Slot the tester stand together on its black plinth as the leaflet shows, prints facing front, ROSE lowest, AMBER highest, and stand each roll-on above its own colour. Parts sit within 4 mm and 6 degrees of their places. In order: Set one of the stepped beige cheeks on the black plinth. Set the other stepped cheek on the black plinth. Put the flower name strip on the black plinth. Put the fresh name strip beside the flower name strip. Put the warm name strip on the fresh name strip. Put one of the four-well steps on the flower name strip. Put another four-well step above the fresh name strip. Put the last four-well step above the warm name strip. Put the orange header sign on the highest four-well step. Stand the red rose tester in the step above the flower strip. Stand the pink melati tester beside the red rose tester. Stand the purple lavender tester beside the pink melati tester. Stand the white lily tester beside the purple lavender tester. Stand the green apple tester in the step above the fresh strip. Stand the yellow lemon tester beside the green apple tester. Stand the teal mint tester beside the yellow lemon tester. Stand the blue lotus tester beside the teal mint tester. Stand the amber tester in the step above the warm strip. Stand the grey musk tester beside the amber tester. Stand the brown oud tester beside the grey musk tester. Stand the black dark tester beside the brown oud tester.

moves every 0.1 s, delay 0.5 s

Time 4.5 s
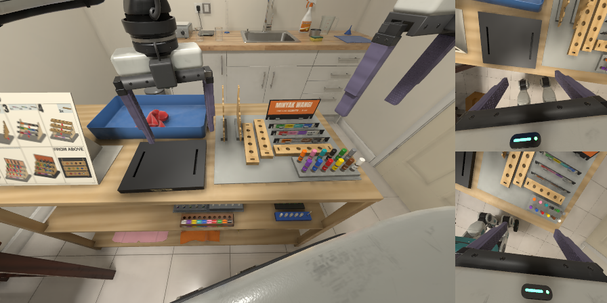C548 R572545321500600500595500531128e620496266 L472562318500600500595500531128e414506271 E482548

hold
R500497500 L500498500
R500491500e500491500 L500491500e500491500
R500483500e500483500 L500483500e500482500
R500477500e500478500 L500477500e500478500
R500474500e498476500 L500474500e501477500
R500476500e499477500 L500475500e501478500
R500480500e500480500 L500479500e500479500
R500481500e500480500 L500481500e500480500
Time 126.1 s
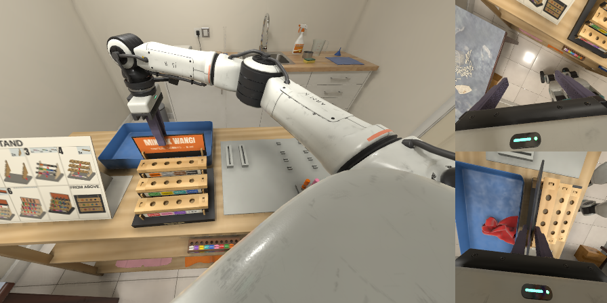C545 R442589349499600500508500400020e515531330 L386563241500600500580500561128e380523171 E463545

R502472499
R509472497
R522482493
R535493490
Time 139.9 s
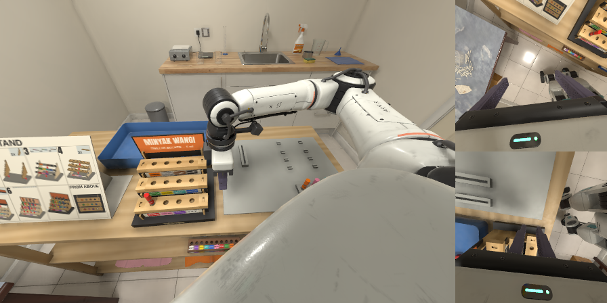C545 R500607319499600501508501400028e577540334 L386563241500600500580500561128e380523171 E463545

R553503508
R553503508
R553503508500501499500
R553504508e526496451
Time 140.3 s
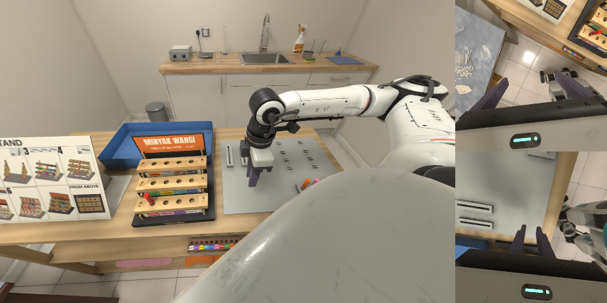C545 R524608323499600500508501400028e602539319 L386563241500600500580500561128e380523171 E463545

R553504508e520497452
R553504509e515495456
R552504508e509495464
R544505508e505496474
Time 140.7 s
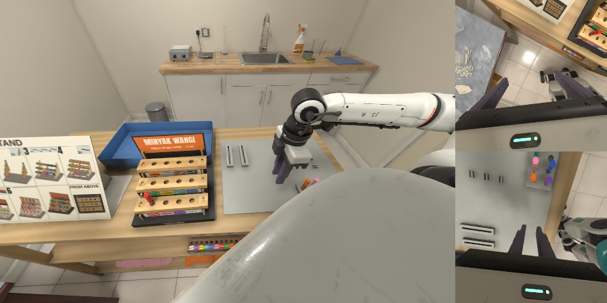C545 R547610327500600500508500400028e619535297 L386563241500600500580500561128e380523171 E463545

R535508506e503498482
R522513503
R510516502
R503512501
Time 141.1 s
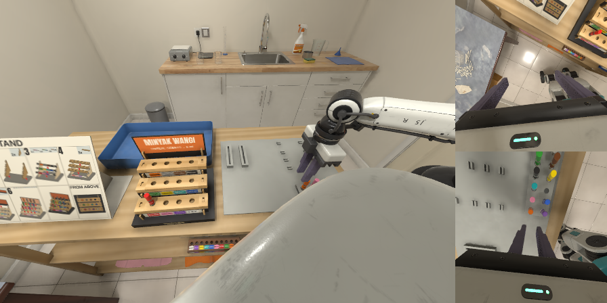C545 R571612330500600500507500400028e626534278 L386563241500600500580500561128e380523171 E463545

hold
R499501499
hold
R500500500
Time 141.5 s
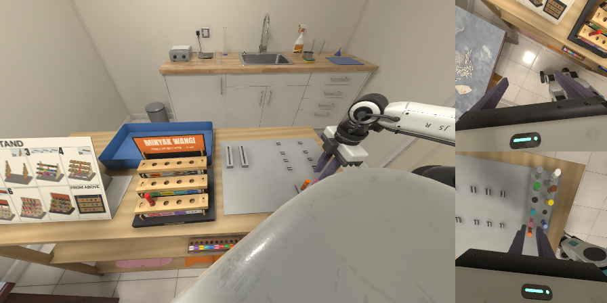C545 R584617332500600500507500400028e627534273 L386564241500600500580500561128e380523171 E463545

hold
hold
hold
R500506500
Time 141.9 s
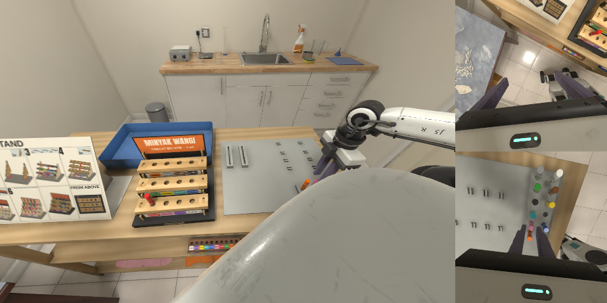C545 R584619332500600500507500400028e627534273 L386564241500600500580500561128e380523171 E463545

R500513500499501501500
R500517500
R500518500
R500513500
R500507500
hold
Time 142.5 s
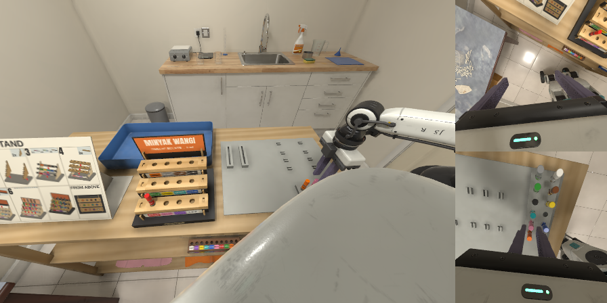C545 R584621332500600500507500400028e626534274 L386564241500600500580500561128e380523171 E463545

hold
R500500500500500500472
hold
hold
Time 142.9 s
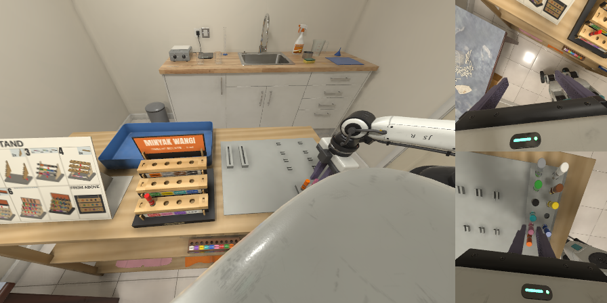C545 R584628332500600499506499400028e626534276 L386564241500600500580500561128e380523171 E463545

hold
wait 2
R500498500
R500490500e501502495
R500480500e502502491
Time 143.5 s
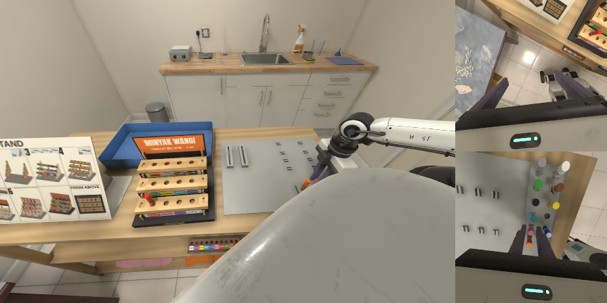C545 R584628332500600499506499400015e626534276 L386564241500600500580500561128e380523171 E463545

R500466500e502500489
R499456500e501499491
R492459498e501500496
R484468496e499500505
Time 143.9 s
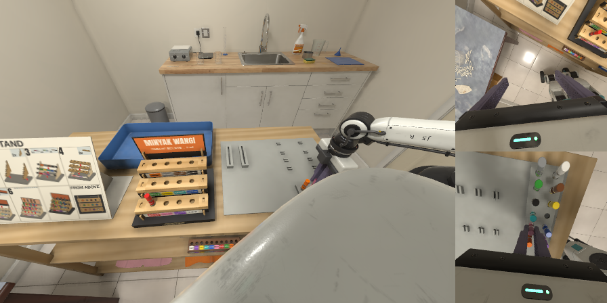C545 R584626332500600500506500400015e626534275 L386564241500600500580500561128e380523171 E463545

R471481494e498500515
R460493491e496503524
R452498490e492503534
R448499489500499500500e489502540
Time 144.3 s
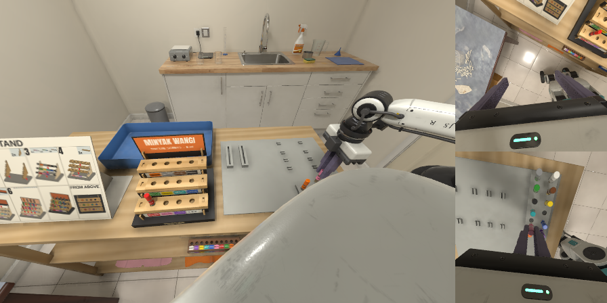C545 R583609332499600500506500400015e627534272 L386563241500600500580500561128e380523171 E463545

R447498489e485504545
R447498489
R447498489
R447498489
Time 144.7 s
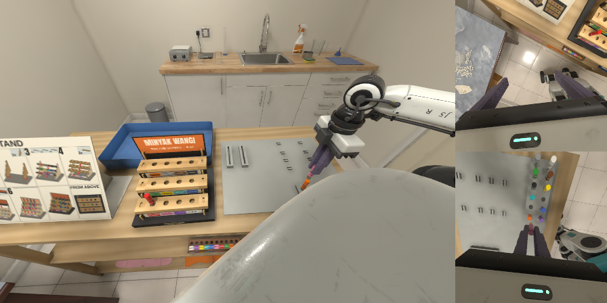C545 R567604328500600500506500400015e625535282 L386563241500600500580500561128e380523171 E463545

R447498490
R448498490
R447498490
R447498490e445502539
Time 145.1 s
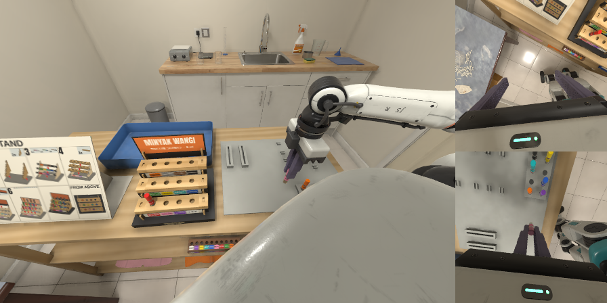C545 R543603324501600500507500400015e615536303 L386563241500600500580500561128e380523171 E463545

R447498490e444500532
R447497491500499501500e441503525
R447498491e440504519
R447499491e443500514
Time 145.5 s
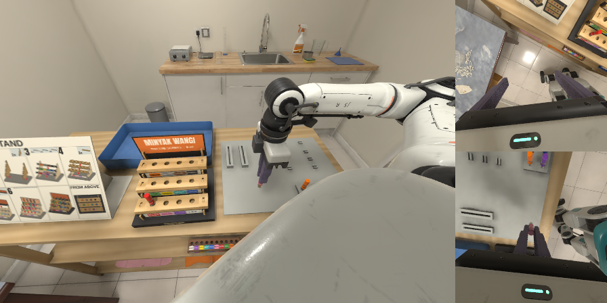C545 R520602319501600500507500400015e594540325 L386563241500600500580500561128e380523171 E463545

R447499493
R447498493
R447501493
R447505495
